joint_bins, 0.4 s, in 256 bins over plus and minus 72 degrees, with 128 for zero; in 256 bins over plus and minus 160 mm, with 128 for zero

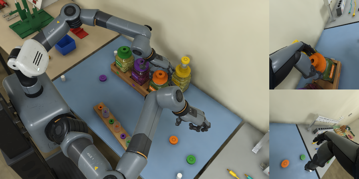R joints 131 113 -121 129 72 -85 82, 500 -419 251, -1 0 -100, 71 -70 -1, 85, tips 17 -4 124, 28 97 125, 6 98 124, -13 40 66. L joints 105 38 -91 75 -86 50 -147, 607 -106 173, 0 -2 -100, -86 52 -1, 71, tips 17 0 123, 27 -88 125, 6 -88 125, -14 -43 56. Torso joints 549. Base. Camera -1 -706 1207, 35 47 -81, 81 -58 1

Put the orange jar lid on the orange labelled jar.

128 128 128 128 128 128 128 226 128 128 128 128 128 128 128 128 128 128 128 128 128 128 128 128 127 128 129 207 128 133 128 128 124 128 128 123 128 128 128 128 128 128 128 128
